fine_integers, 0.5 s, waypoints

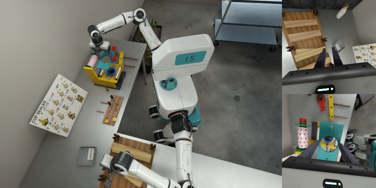R 448 -382 291, -1 -1 -100, -91 42 0, 91. L 484 379 307, 50 0 -86, 75 -50 44, 25. Base. Camera 231 449 1209, 1 -46 -89, -98 16 -9
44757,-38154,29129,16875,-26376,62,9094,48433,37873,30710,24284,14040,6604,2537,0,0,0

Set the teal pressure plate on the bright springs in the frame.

45216,-38009,27975,16844,-26503,128,8101,48404,37856,30740,24280,14029,6595,2537,-3,0,0
